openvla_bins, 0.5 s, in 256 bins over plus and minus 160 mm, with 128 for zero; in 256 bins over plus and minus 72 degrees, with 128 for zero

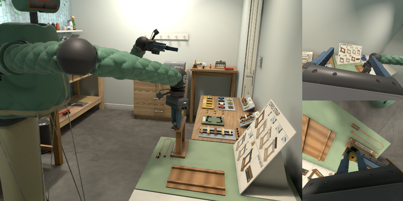R 115 99 1217, -1 96 27, -51 -24 83, 23. L 101 -287 1453, 73 26 -63, -66 5 -75, 110. Base. Camera 597, 1 -96 -27

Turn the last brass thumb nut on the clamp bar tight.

128 128 128 127 196 147 0 128 128 128 128 128 128 255 128 128 128
